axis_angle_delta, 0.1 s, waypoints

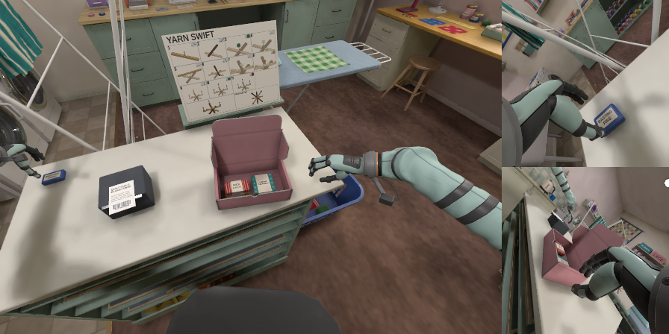R 451 -159 99, 15 45 -88, 28 84 47, 24, tips 13 21 104, 18 57 105, 4 58 105. L 463 683 70, 6 3 -100, -88 -47 -7, 58, tips 13 -4 105, 18 -75 106, 3 -74 105. Base. Camera 112 5 551, 62 4 -78, 6 -100 0

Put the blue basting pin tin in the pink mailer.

right position: 0.0 0.0 0.0; rotation: -0.96 -0.28 -0.01 0.2; gripper: 2.4; thumb: 0.0 0.0 0.0; index: 0.0 0.1 0.0; middle: 0.0 0.0 0.0
left position: 0.0 0.0 -0.1; rotation: 0.48 -0.11 -0.87 0.6; gripper: 5.9; thumb: 0.0 0.0 0.0; index: 0.0 0.0 0.0; middle: 0.0 0.0 0.0
base: 0.0 0.0 0.0
